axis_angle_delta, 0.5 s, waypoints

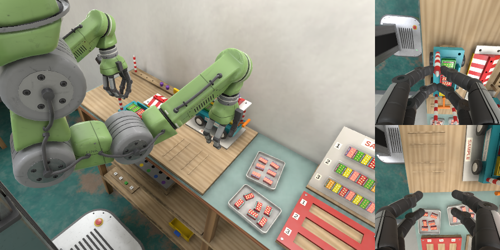R 465 -321 170, 0 0 -100, 100 2 0, 51, tips 18 -33 147, 18 34 147, -18 33 147, -18 -33 147. L 396 89 163, 0 -20 -98, 100 4 -1, 7, tips 18 10 146, 18 -12 147, -18 -6 147, -18 5 147. Base. Camera -24 -585 732, 56 46 -69, 66 -75 4

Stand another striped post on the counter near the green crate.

right position: 0.0 0.0 0.0; gripper: 5.0; thumb: 0.0 0.0 0.0; index: 0.0 0.0 0.0; middle: 0.0 0.0 0.0; ring: 0.0 0.0 0.0
left position: 0.0 0.0 0.0; gripper: 1.4; thumb: 0.0 0.5 -0.1; index: 0.0 -0.3 0.0; middle: 0.0 -0.3 0.0; ring: 0.0 0.3 0.0
base: 0.0 0.0 0.0
